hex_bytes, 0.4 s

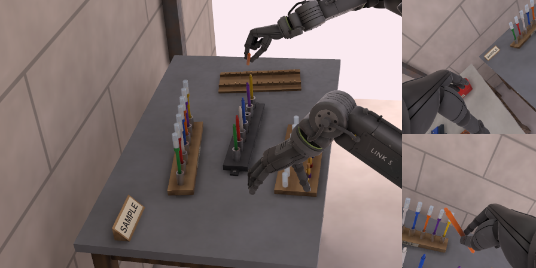R 60 896 1697, -49 84 -21, -84 -41 35, 0, tips 13 32 105, 13 48 106, 6 36 58, -8 35 51, -18 34 46. L 80 812 1006, 0 100 0, 97 0 -22, 81, tips 13 10 103, 18 -89 104, 3 -90 105, -11 -90 102, -24 -88 86. Base. Camera 1929, -5 56 83, 100 9 0

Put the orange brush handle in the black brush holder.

8F46D48635F99A5A9FFF38008008008008008008008008008008008008008008007FC803801800800800000800800800800800800800800800800800800800800800800800800
